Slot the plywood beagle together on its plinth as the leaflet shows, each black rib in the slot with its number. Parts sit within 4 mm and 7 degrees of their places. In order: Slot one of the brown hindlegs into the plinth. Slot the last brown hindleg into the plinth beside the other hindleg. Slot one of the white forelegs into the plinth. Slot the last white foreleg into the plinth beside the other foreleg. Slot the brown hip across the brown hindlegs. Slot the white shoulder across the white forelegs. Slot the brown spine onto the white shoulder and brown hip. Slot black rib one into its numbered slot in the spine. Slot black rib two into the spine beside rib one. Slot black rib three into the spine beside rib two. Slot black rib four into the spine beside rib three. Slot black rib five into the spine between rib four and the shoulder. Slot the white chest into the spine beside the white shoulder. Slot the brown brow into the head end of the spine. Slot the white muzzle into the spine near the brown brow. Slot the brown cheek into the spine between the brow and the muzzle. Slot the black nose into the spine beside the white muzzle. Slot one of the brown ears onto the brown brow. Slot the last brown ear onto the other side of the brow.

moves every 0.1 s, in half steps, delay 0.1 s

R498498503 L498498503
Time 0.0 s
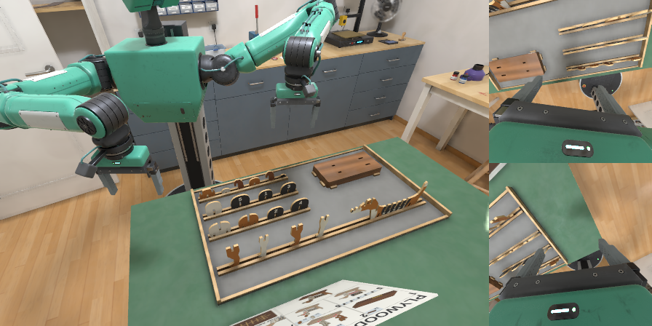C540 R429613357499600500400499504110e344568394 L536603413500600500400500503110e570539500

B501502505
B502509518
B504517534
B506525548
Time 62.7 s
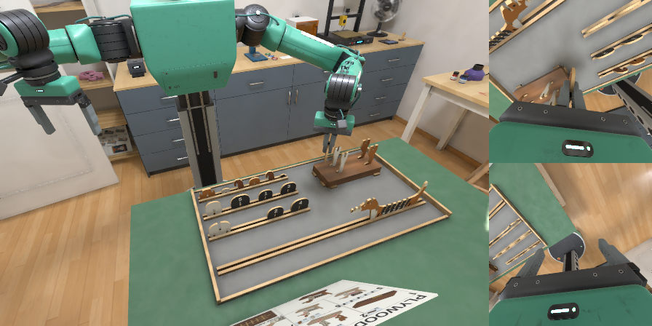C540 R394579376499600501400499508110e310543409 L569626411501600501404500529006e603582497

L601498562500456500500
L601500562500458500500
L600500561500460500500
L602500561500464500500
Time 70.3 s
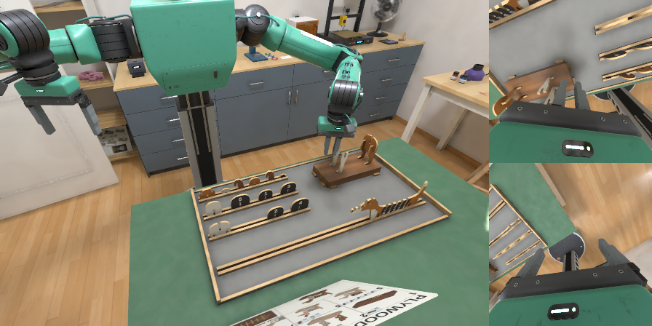C540 R394579376499600501400499508110e310543409 L568633413501600500402501520017e602584502

L395514445500538500500
L395514445500538500500
L394514444500538500500
L397514444499538502500
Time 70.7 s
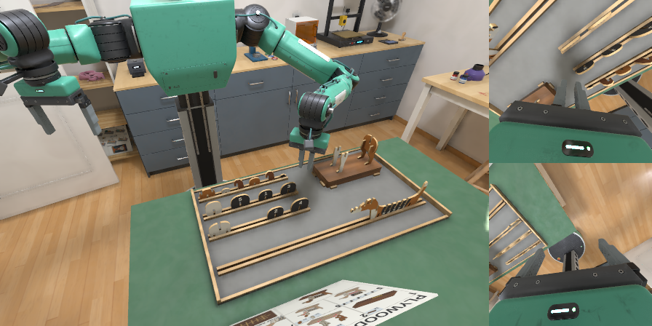C540 R394579376499600501400499508110e310543409 L544636400501600501412501548017e594595481

L397516444499538502500
L395516445499538502500
L395516445500538500500
L394516444498538499500
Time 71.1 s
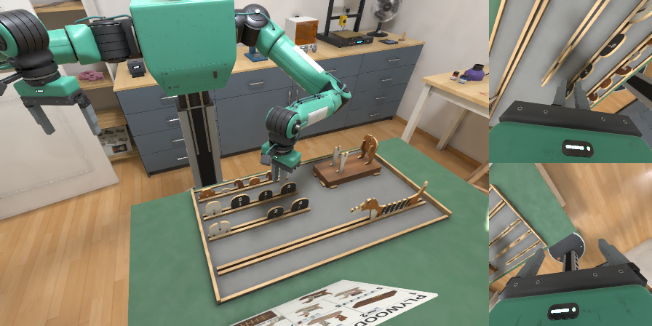C540 R394579376499600501400499508110e310543409 L521640387501600501430500571017e580601461

L394518444497538500500
L398518445499536502500
L397518446499532502500
L398518445499528502500
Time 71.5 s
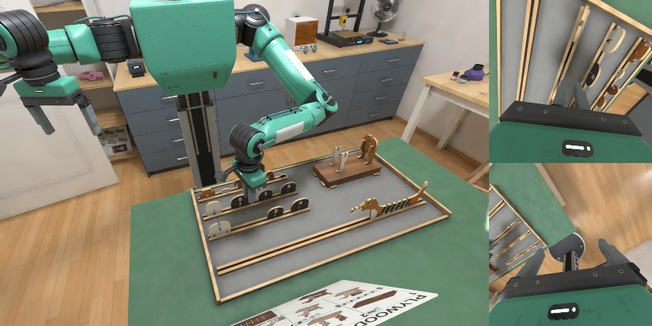C540 R394579376499600501400499508110e310543409 L497644374501600501453500588017e563602443

L409520451499522502500
L423522459497516500500
L447522473497510500500
L473522486e471496485
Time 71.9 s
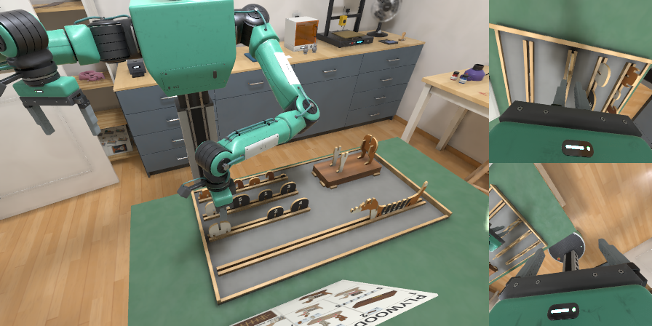C540 R394579376499600501400499508110e310543409 L476650364501600500468500595017e543601429

L491518495499500502500
L500512500
hold
hold
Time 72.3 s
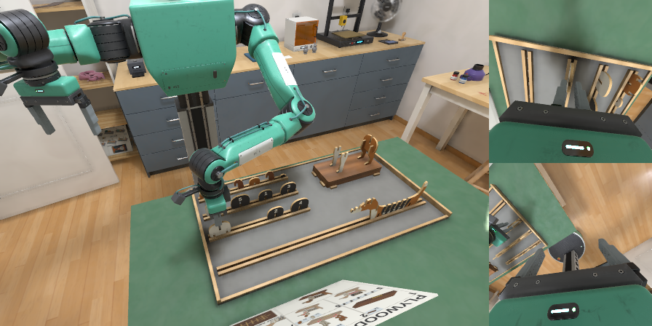C540 R394579376499600501400499508110e310542409 L475653363501600500468501595017e541601429

L500500503
hold
hold
L505500504
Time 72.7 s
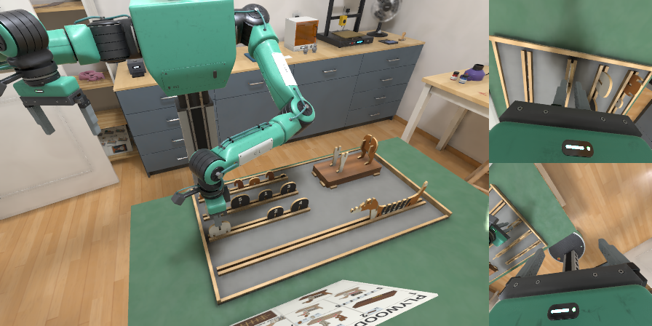C540 R394579376499600501400499508110e310543409 L475654363501600500468501595017e541602429

hold
hold
hold
L502504501
L503510502
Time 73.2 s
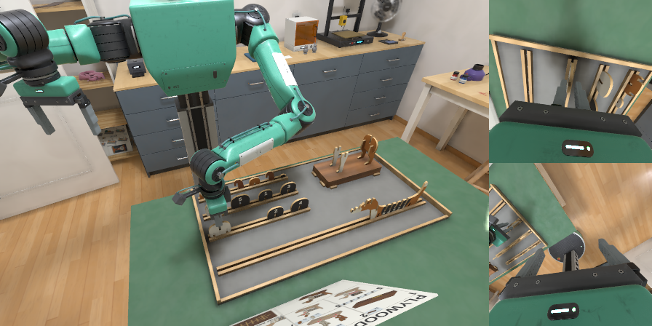C540 R394579376499600501400499508110e310543409 L475654363501600500468501595017e541602429

L503518502
L502524501
L500528503
L500526503
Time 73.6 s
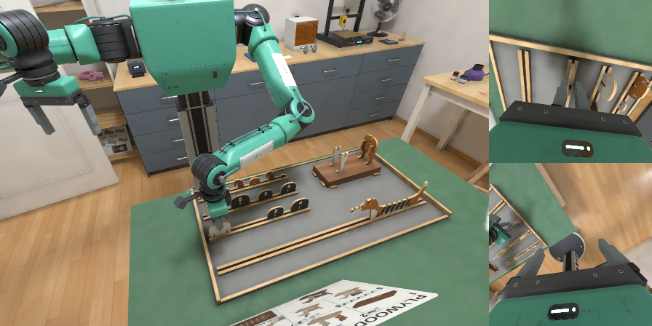C540 R394579376499600501400499508110e310543409 L476658363501600500468501595017e541603430

L502520501
L502514501
hold
hold
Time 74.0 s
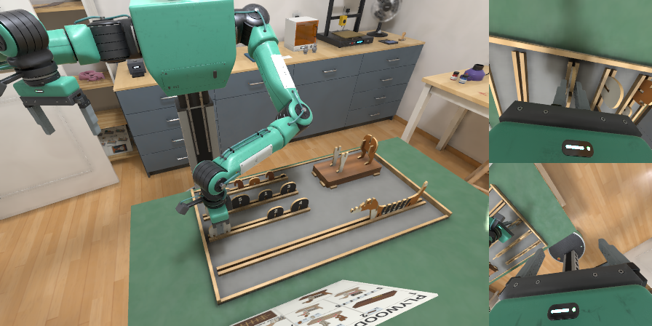C540 R394579376499600501400499508110e310543409 L476663363501600500468501595017e540605431

L500498503500500500483
hold
hold
hold
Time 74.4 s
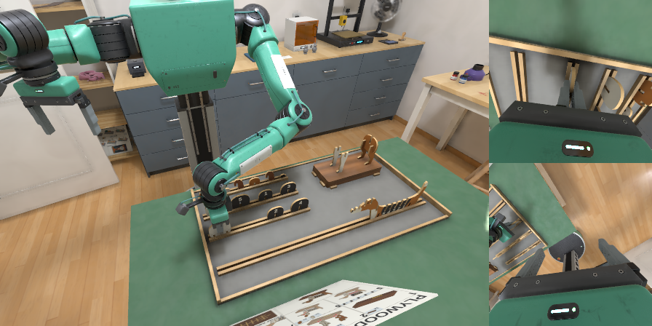C540 R394579376499600501400499508110e310543409 L476663363501600500468500595006e540605431

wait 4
L502496501
hold
hold
hold
L502482501
L503466502
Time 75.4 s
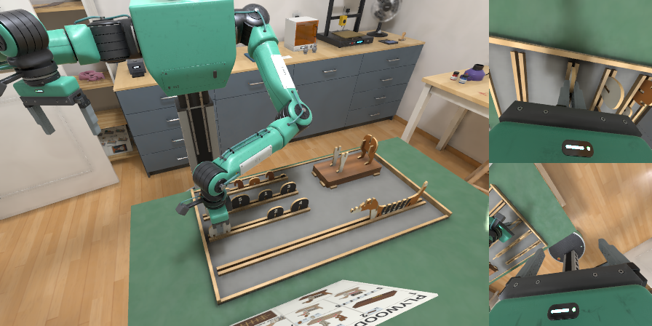C540 R394579376499600501400499508110e310543409 L476662363501600500468500595005e540604431

L513456510500498500500
L528450520500494500500
L554450535500488500500
L578456549500480500500
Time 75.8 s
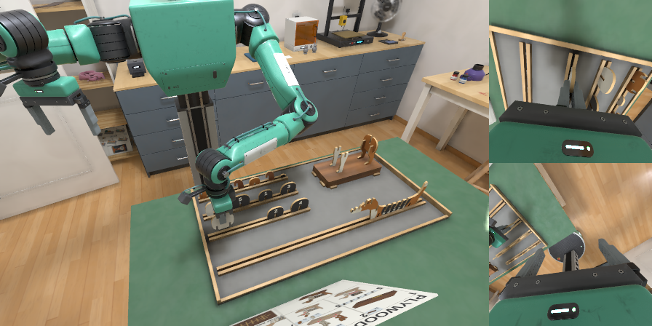C540 R394579376500600501400499508110e310543409 L482652366501600499463501593005e548603433

L594462559500472500500
L600464564502466501500
L601468565502458501500
L604470565501452498500
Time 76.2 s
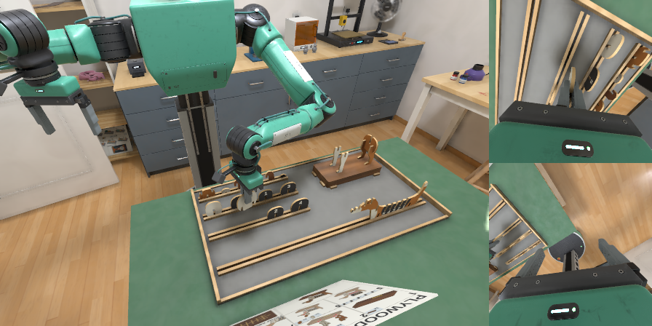C540 R394579376499600501400499508110e310543409 L501645377500600499444501583005e562603443

L601472565501452498500e574492574
L601472565502452501500e581472575
L604474565502450501500e583458579
L606474566502450501500e572462586
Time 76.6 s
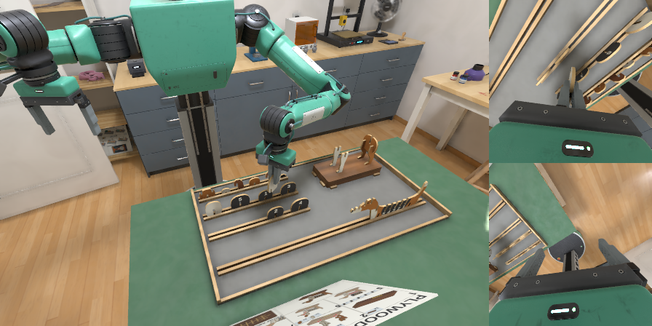C540 R394579376500600501400499508110e310543409 L523639391501600499418501557005e580601459

L605474568502450501500
L603476566501450498500
L604476565501450498500
L603476564502452501500
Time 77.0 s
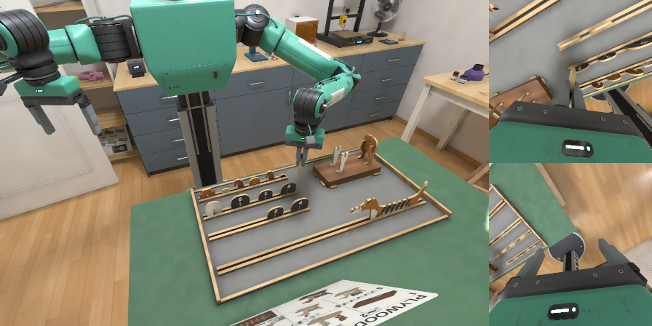C540 R394579376499600501400499508110e310543409 L546633405501600500403501522005e594593480

L603476564500454500500
L601478565500454500500
L600480564500460500500
L598482563501466498500
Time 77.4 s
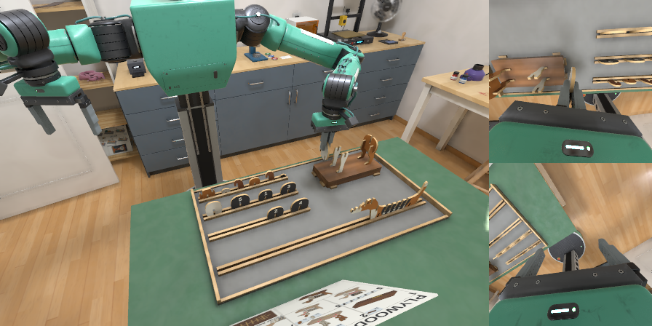C540 R394579376499600501400499508110e310543409 L569629419500600500401500487005e603582502

L585488554501474498500
L566494542500482500500
L543504526500490500500
L522512515500496500500
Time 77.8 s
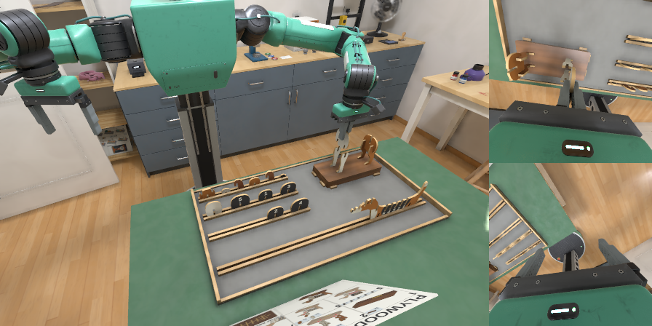C540 R394579376499600501400499508110e310543409 L587627429500600501405500469005e606568520

L508514506500498500500
L500510503
hold
L497500500
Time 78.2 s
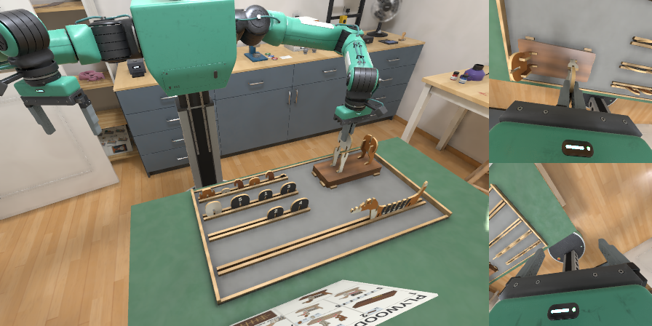C540 R394579376499600501400499508110e310543409 L588630430500600501405500468005e606567521

hold
hold
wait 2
L498498503
hold
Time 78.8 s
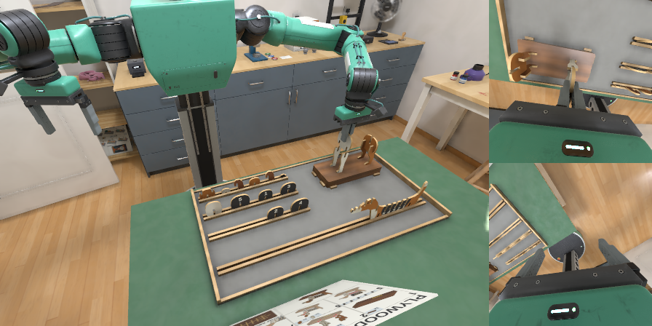C540 R394579376499600501400499508110e310543409 L588630430500600501405500468005e606568521

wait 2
L499500502
L496506502
L498510503
L499510502
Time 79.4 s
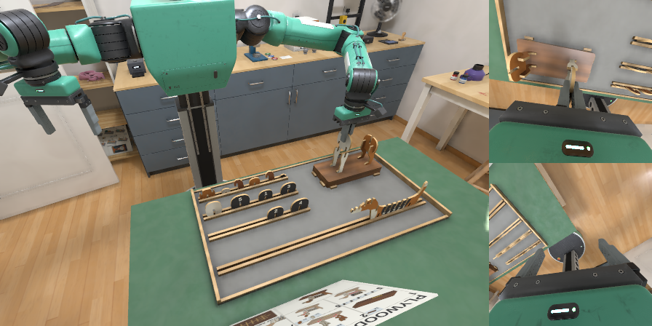C540 R394579376499600501400499508110e310543409 L588631430500600501405500468005e606568521

L499508502
L499508502
L499510502
L499510502
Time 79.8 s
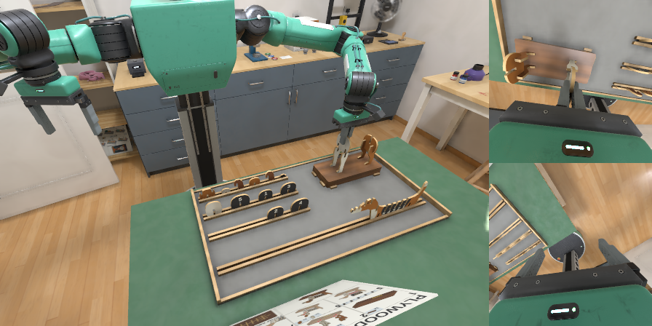C540 R394579376499600501400499508110e310543409 L588633430500600501405500468005e606569521

L500508503
L500508503
L499510502
L499510502
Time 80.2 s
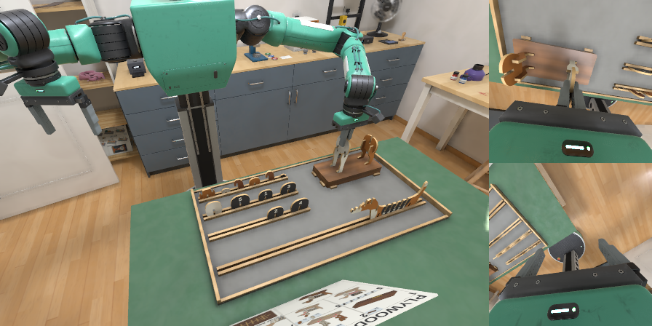C540 R394579376499600501400499508110e310543409 L588636430500600501405500468005e606570521

L499508502
L499508502
L499508502
L499508502
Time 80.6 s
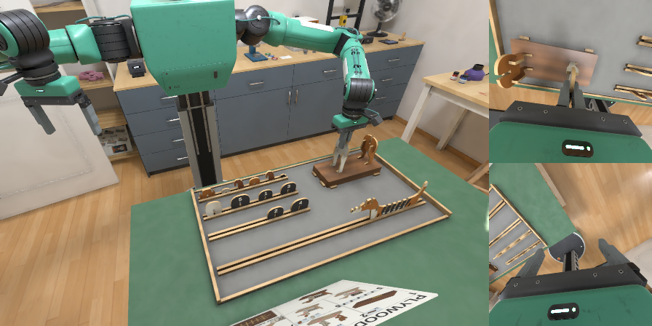C540 R394579376499600501400499508110e310543409 L588638430500600501405500468005e606570521

L499508502
L499510502
L499510502
L498508503
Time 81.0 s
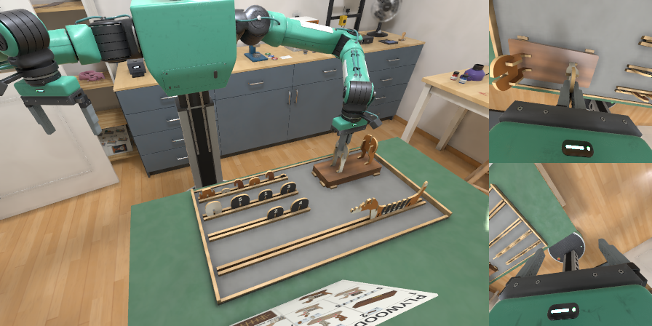C540 R394579376499600501400499508110e310543409 L588640430500600501405500468005e606571520

L498506503
hold
hold
L500498503500500500510
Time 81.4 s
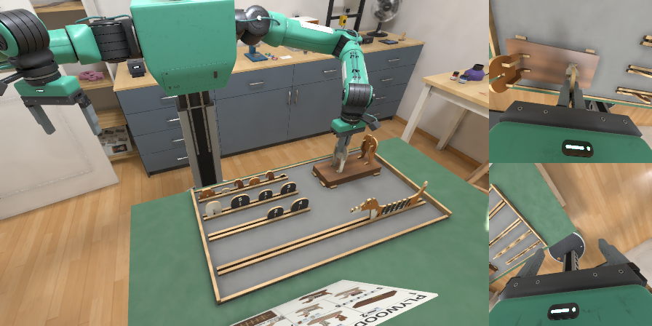C540 R394579376499600501400499508110e310543409 L588642430500600501405500468005e606572520

L500498503500500500508
hold
hold
L499494502
L499480502
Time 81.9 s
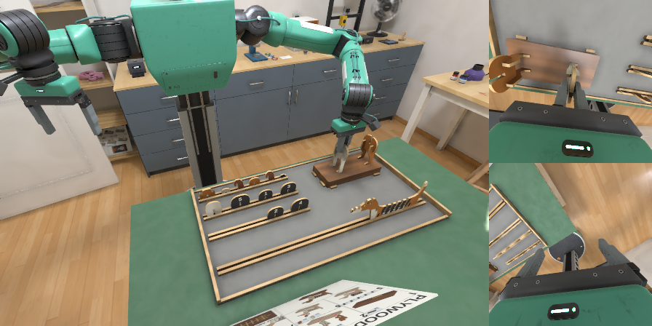C540 R394579376499600501400499508110e310543409 L588642430500600501405500468013e606571520

L499464502
L499452502
L501450496500506500500
L508462483500522500500
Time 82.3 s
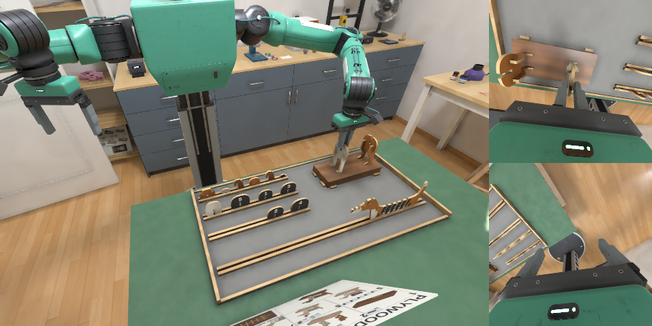C540 R394579376499600501400499508110e310543409 L588635430500600501405500468013e606569521

L514478470500536500503
L524492450500550500500
L532506434500558500500
L537518425500560500500
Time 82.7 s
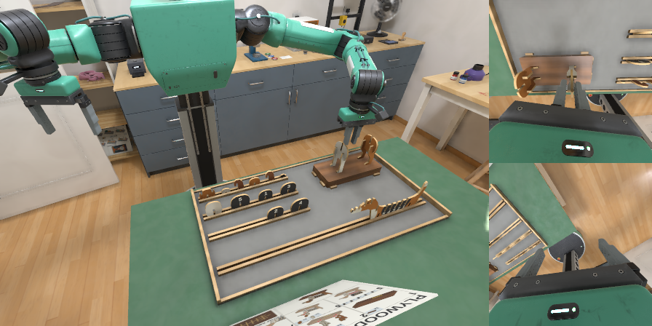C540 R394579376499600501400499508110e310543409 L591630423500600501400500494016e606573515

L539526421498560499500
L539532421498560499500
L538536423498560499500
L537540425498560499500
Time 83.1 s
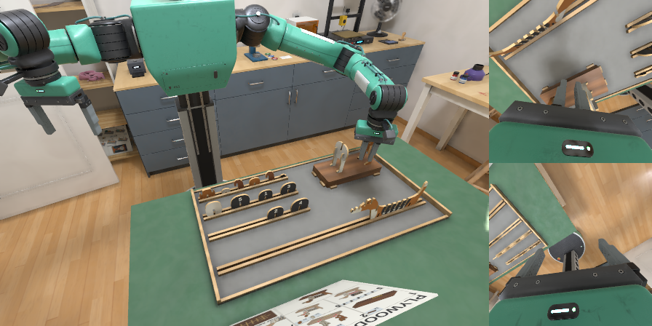C540 R395579376499600501400499508110e310543409 L600636406500600501408499539016e603582499

L537542425498560499500
L536544426497560498500
L535546431498560496500
L530542442498558496500
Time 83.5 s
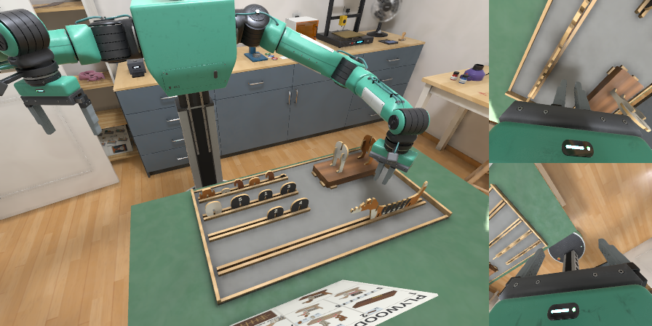C540 R394579376499600501400499508110e310543409 L608645389499600501435499576016e598587481

L522538456498550499500
L514532476498532499500
L507526491498516499500
L501518498
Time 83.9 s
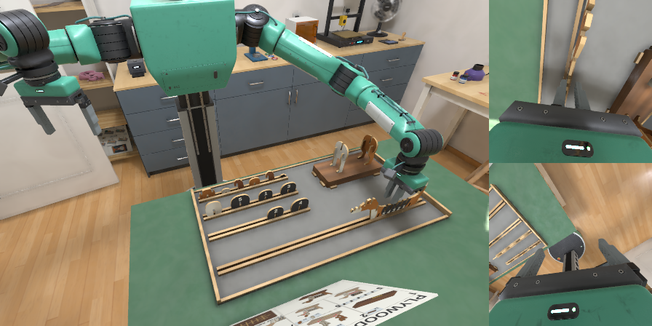C540 R394579376499600501400499508110e310543409 L613654378500600501466499594016e592588469

L500510503
L500504503
hold
hold
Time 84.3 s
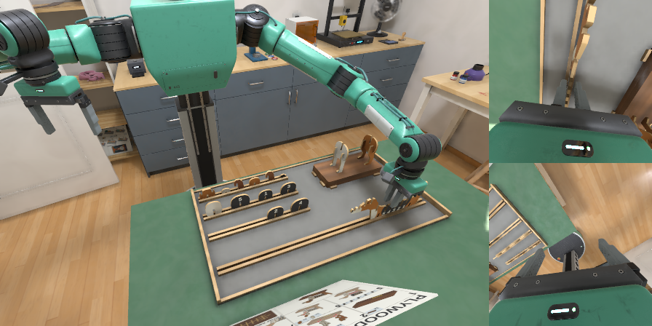C540 R394579376499600501400499508110e310543409 L613657378500600501469499595016e592589468

L499504502
L499510502
L500520503
L500528503
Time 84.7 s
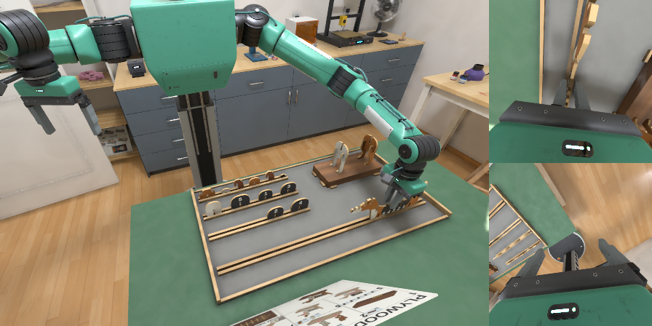C540 R394579376499600501400499508110e310543409 L613658378500600501468500595016e591590468

L499530502
L499526502
L500520503
L499514502
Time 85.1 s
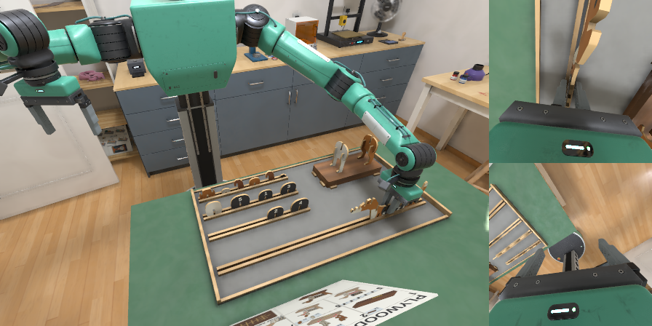C540 R394579376499600501400499508110e310543409 L613665378500600501468499595016e589592467

L499506502
hold
L499498502498500499483
hold
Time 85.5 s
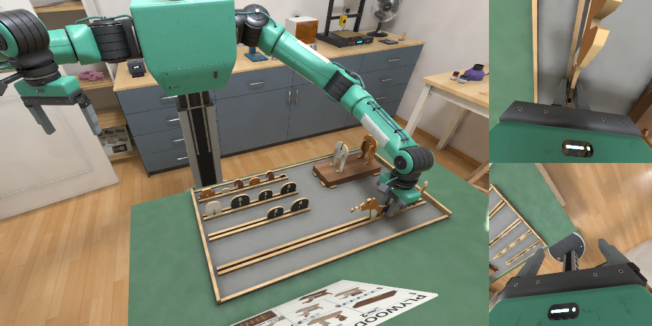C540 R394579376499600501400499508110e310543409 L613667378500600501468500595016e589593466

hold
hold
hold
hold
L500482503e505488497
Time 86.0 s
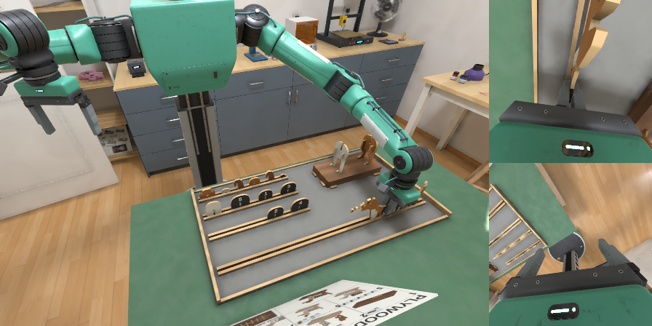C540 R394579376499600501400499508110e310543409 L613667378501600500468500595006e589593467

L499462504
L496438515
L489420530
L482412555
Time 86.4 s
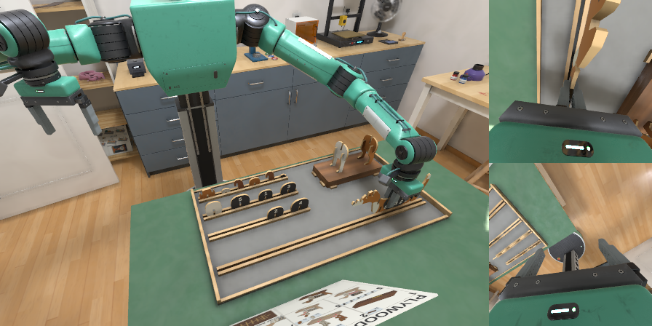C540 R394579376499600501400499508110e310543409 L612657380501600500468501595006e592590470

L475412577
L469420590
L466428598
L465436602
